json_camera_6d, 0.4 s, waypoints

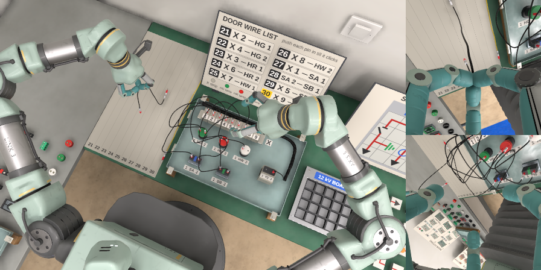R 117 -37 895, -50 2 87, 4 100 0, 78, tips 0 -47 147, 41 23 147, -40 24 147. L -192 -145 1023, 18 36 92, 96 14 -24, 0, tips 0 6 133, 6 -4 134, -9 -5 131. Base. Camera 1196, 0 -27 -96
{"right": {"position": [0.117, -0.037, 0.895], "rotation": [0.867, -0.033, 0.498, 0.036, 0.999, 0.002], "gripper": 0.078, "thumb": [0.000, -0.047, 0.147], "index": [0.041, 0.023, 0.147], "middle": [-0.040, 0.024, 0.147]}, "left": {"position": [-0.192, -0.145, 1.023], "rotation": [0.211, -0.922, 0.323, 0.961, 0.137, -0.238], "gripper": 0.000, "thumb": [0.000, 0.006, 0.133], "index": [0.006, -0.004, 0.134], "middle": [-0.009, -0.005, 0.131]}, "base": [0.000, 0.000, 0.000]}

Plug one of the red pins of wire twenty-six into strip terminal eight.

{"right": {"position": [0.117, -0.037, 0.896], "rotation": [0.866, -0.032, 0.498, 0.036, 0.999, 0.002], "gripper": 0.078, "thumb": [0.000, -0.046, 0.146], "index": [0.041, 0.023, 0.147], "middle": [-0.040, 0.023, 0.146]}, "left": {"position": [-0.155, -0.174, 0.865], "rotation": [0.157, -0.871, 0.466, 0.841, -0.129, -0.525], "gripper": 0.000, "thumb": [0.000, 0.002, 0.131], "index": [0.000, 0.001, 0.129], "middle": [-0.008, -0.005, 0.130]}, "base": [0.000, 0.000, 0.000]}
